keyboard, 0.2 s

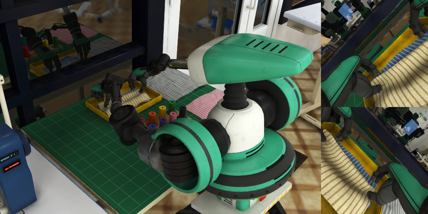R -77 935 1502, -10 99 10, -85 -14 52, 29, tips 15 25 124, 24 70 126, 6 70 126, -10 40 64, -21 40 58. L -223 935 1380, -10 99 10, 55 14 -82, 30, tips 15 -25 125, 24 -70 126, 6 -70 125, -10 -41 64, -22 -40 55. Base. Camera 1764, 2 57 82, 100 -4 0

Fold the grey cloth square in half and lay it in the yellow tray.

R> a3 r1 w3 z4 thumb 0 1 0 middle 0 -1 0 L> a3 r1 w3 z4 middle 0 1 0 ring 0 0 1 little 0 0 2
